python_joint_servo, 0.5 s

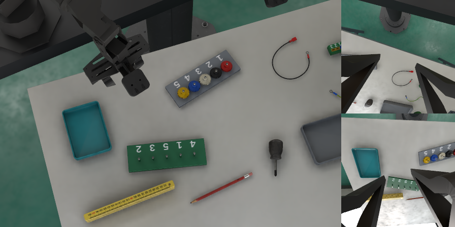R joints 25 4 97 1 74 16, 412 -301 193, 6 5 -100, -15 99 4, 48. L joints 54 23 74 2 85 51, 322 90 171, -5 1 -100, 5 100 1, 66. Camera 951 -413 1416, -31 13 -94, 42 91 -1
right.servo_j([0.436, 0.071, 1.699, 0.024, 1.293, 0.285])
right.gripper.move(0.048)
left.servo_j([0.951, 0.404, 1.293, 0.037, 1.488, 0.893])
left.gripper.move(0.066)

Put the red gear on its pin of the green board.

right.servo_j([0.644, 0.220, 1.618, 0.015, 1.132, 0.297])
right.gripper.move(0.037)
left.servo_j([0.939, 0.329, 1.409, 0.037, 1.448, 0.883])
